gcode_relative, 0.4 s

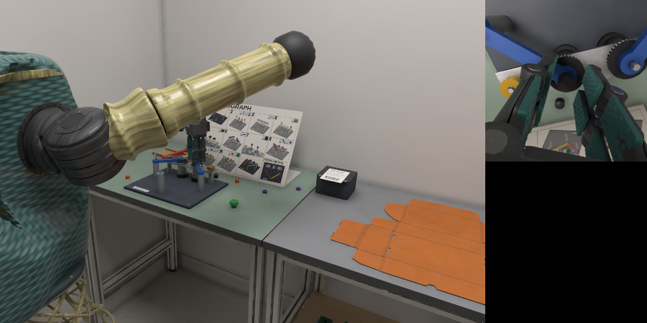R 675 -110 107, 1 0 -100, 60 80 0, 30. Base. Camera -446 -786 563, 86 37 -34, 41 -91 3

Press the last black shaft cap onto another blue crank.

G91 G1 X0.1 Y-0.4 Z8.8 A0.0 B0.0 C0.0 S29.7
